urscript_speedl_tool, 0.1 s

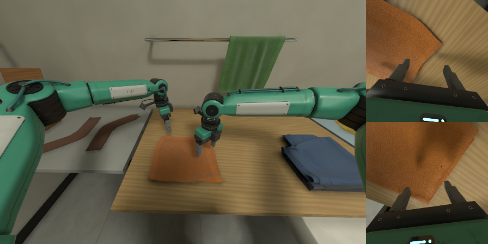R 101 396 371, 0 100 0, 79 0 61, 80. L -84 388 532, 14 99 -4, -31 8 95, 80. Base. Head 0 34. Camera 1269, 0 57 82, 100 0 0

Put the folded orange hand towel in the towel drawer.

speedl(in_tool([-0.021, -0.084, 0.012, 0.02, -0.02, 0.48]), a=5) # right
rq_move(69) # right
speedl(in_tool([-0.040, -0.012, 0.007, -0.05, 0.16, 1.38]), a=5) # left
rq_move(70) # left
set_base([0.000, 0.000, 0.00])
set_head([0.00, 0.00])
